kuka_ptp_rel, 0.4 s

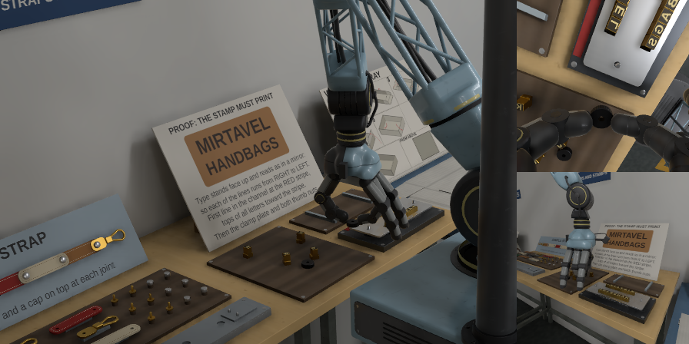R joints -16 31 -42 128 39 34 100, 526 -166 60, 0 1 -100, -91 -41 0, 19, tips 0 -23 158, 30 100 174, 0 19 160, -30 100 174. Torso joints 508. Base. Camera -606 1072 809, 71 -61 -35, -67 -74 -6

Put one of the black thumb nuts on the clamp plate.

PTP_REL {A1 6.62, A2 2.05, A3 1.25, A4 -3.49, A5 -0.27, A6 1.88, A7 -8.38}
GRIP(4.2)
SET_torso({t1 -1.3})
